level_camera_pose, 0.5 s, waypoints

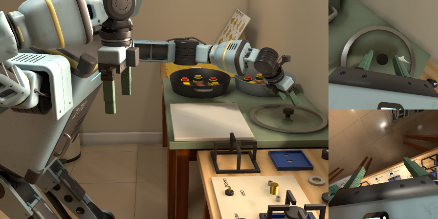R -100 318 882, 0 100 0, 19 0 98, 110. L 467 548 1505, 54 79 28, 46 0 -89, 56. Base. Camera 629, 0 36 93, 100 0 0
R475580471500600500519500598110 L617637626554579528546500411056 B500500500

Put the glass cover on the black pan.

L617649625555579528546500411056
